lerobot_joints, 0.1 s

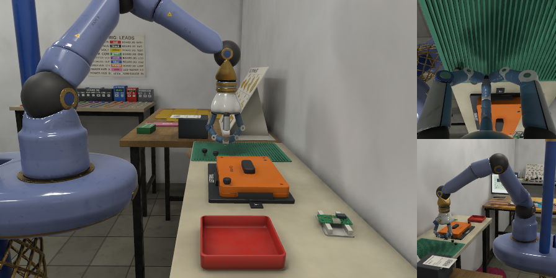R joints -69 37 -57 106 37 57 27, 459 193 842, 1 0 -100, 85 -52 1, 10, tips 0 -14 132, 12 6 132, -11 6 132. Torso joints 426. Base. Camera 398 -673 1047, 1 98 -22, 100 -1 1
{"j1.pos": -68.6, "j2.pos": 37.2, "j3.pos": -57.1, "j4.pos": 106.2, "j5.pos": 37.0, "j6.pos": 57.2, "j7.pos": 27.1, "grip.pos": 7, "thumb_x.pos": 0.0, "thumb_y.pos": -13.6, "thumb_z.pos": 131.7, "index_x.pos": 12.3, "index_y.pos": 6.3, "index_z.pos": 131.5, "middle_x.pos": -10.8, "middle_y.pos": 5.7, "middle_z.pos": 131.7, "t1.pos": 425.8, "forward.pos": 0.0, "left.pos": 0.0, "turn_left.pos": 0.0}

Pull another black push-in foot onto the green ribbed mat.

{"j1.pos": -67.7, "j2.pos": 38.6, "j3.pos": -55.3, "j4.pos": 107.1, "j5.pos": 38.7, "j6.pos": 54.8, "j7.pos": 25.1, "grip.pos": 0, "thumb_x.pos": 0.0, "thumb_y.pos": -5.8, "thumb_z.pos": 126.7, "index_x.pos": 4.1, "index_y.pos": 0.5, "index_z.pos": 125.5, "middle_x.pos": -2.7, "middle_y.pos": 0.8, "middle_z.pos": 125.7, "t1.pos": 426.1, "forward.pos": 0.0, "left.pos": 0.0, "turn_left.pos": 0.0}
